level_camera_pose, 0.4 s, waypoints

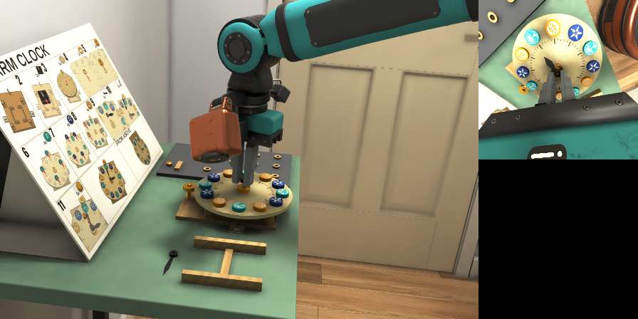R 29 374 812, 0 100 0, 87 0 -49, 11. Camera 439, 2 39 92, 100 -6 0
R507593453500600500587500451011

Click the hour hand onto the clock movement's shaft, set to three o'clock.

R507597453500600500587500452004
